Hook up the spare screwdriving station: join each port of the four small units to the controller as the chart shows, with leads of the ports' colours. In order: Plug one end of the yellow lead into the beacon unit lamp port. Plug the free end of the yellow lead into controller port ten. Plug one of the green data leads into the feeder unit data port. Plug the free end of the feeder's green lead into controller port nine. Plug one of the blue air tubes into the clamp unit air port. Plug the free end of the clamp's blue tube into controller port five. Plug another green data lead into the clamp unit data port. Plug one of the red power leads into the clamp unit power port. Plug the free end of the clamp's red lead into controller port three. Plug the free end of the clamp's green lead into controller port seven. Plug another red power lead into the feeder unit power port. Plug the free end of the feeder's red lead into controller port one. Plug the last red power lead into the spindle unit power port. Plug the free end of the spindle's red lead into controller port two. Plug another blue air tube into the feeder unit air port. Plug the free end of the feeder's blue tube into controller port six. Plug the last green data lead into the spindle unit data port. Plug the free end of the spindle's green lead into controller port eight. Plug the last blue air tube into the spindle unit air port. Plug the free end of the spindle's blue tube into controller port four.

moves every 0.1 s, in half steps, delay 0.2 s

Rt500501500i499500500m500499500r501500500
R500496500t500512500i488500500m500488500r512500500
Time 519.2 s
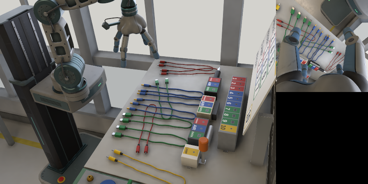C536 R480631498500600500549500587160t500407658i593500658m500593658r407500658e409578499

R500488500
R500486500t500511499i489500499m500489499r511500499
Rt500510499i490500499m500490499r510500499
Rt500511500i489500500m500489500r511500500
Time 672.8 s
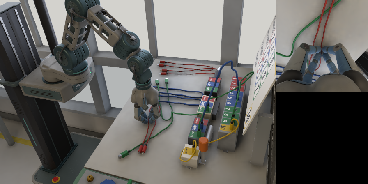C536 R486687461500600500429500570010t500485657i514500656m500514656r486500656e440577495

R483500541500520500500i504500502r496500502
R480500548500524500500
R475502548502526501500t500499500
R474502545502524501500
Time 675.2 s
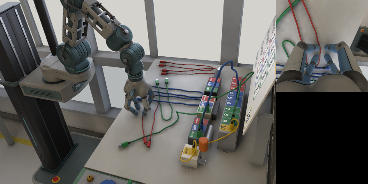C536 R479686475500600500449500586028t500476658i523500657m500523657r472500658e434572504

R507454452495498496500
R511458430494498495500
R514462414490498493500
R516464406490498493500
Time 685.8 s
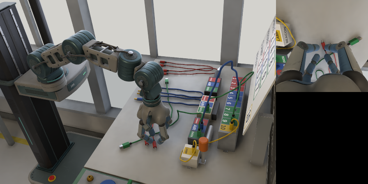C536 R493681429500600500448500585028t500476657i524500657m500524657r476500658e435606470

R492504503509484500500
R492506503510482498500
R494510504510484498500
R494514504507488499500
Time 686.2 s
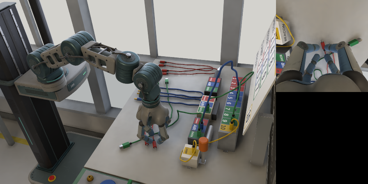C536 R492682430500600504442497582028t500476657i524500657m500524657r476500658e434606469

R496518503
R498520499
R498514499
hold
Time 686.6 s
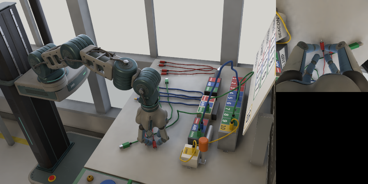C536 R491684430500600508435494576028t500476657i524500657m500524657r476500658e433608466

hold
Rt500505500i495500500m500495500r505500500
hold
Rt500505500i495500500m500495500r505500500
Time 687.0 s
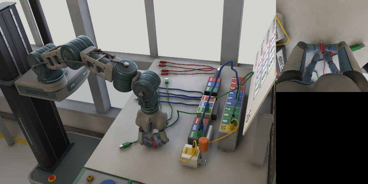C536 R491686430501600508435494576028t500476657i524500657m500524657r476500658e433608466

Rt500502499i497500499m500497499r503500499
Rt500504498i495500498m500495498r505500498
R500490500i494500498
R500480500500502500500i495500498
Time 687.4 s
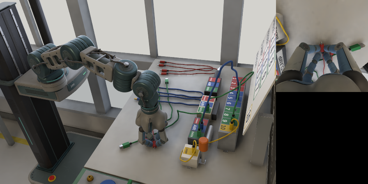C536 R491686430501600508435494576019t500480658i520500658m500519657r481500657e433608466

R497482501500510500500
R496492500500518500500
R494496499500526500500
R491496500500532500500
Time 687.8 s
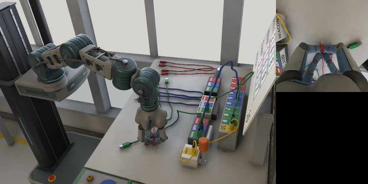C536 R491684430501600508438494578016t500481657i519500657m500516656r485500656e433607466

R490496502500534500500
R490496502500536500500
R493496501500536500500
R490498502500536500500
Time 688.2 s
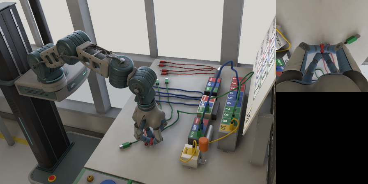C536 R489683430503600508456494590016t500481657i519500657m500516656r485500656e431603467

R484498506500536500500
R479498512500536500500
R477498516500536500500
R474498519500536500500
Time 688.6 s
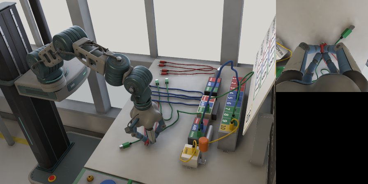C536 R487682431505600507482494598016t500481657i519500657m500516656r485500656e428599468

R473498520500538500500
R473498520500536500500
R473500520502536501500
R472500522502536501500
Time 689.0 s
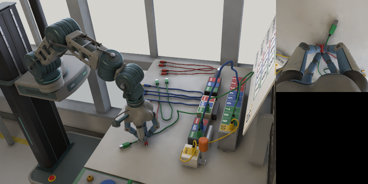C536 R481682435507600505510494599016t500481657i519500657m500516656r485500656e423592472

R470500521500536500500
R467500522500536500500
R467502524500536500500
R467502524500536500500
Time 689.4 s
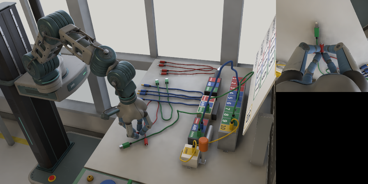C536 R475682439508600503536494593016t500481657i519500657m500516656r485500656e417586475

R467502524502536501500
R467502524502536501500
R465502523499536502500
R464502525499536502500e469484519
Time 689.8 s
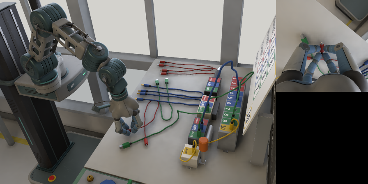C536 R468683445509600501560494580016t500481657i519500657m500516656r485500656e412581479

R458506529502536501500
R451510530502534501500
R450512532500532500500
R451512530500530500500
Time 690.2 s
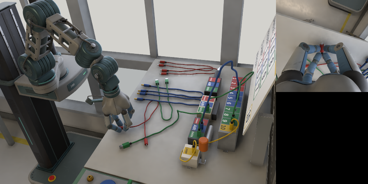C536 R460684450508600499580494560016t500481657i519500657m500516656r485500656e405577483

R458508522501524498500
R471506515500516496500
R482506509496506489500
R488508506492502483500
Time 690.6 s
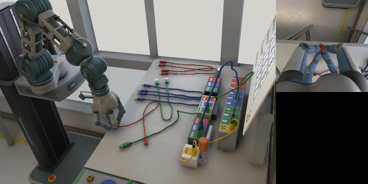C536 R450686456509600497591493541016t500481657i519500657m500516656r485500656e398573487

R489508504491500476500
R491508505489500473500
R492510503489500471500
R492512503489500473500
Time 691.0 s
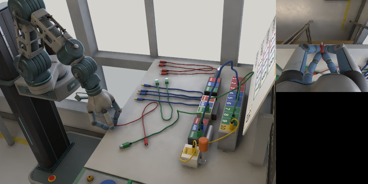C536 R447687457521597491591484539015t500481657i518500657m500516656r485500656e392571490

R495510502492498483500
hold
R503508499
hold
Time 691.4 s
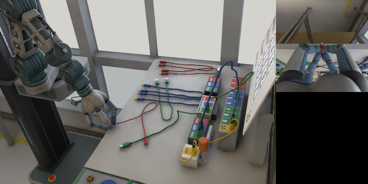C536 R446687458538591484586471541016t500481657i518500657m500516656r484500656e385570491

hold
R503508499499500493500e494506493
R500510500493500481500e484510492
R498508499491500478500e486510493
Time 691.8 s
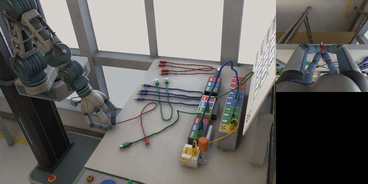C536 R446687458539591484586470541016t500481657i518500657m500516656r484500656e385570491

R497504501492500483500e488506497
R502502501496500489500
hold
hold
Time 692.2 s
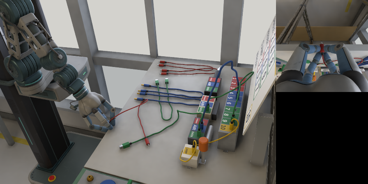C536 R446689458550584479582462543014t500481657i520500657m500515656r485500656e382572490

hold
R500498500t500506498i492500496m500496498r504500498
R499496502501500503500t500514493i479500489m500484491r516500491
R499494502t500523487i466500478m500472481r528500481
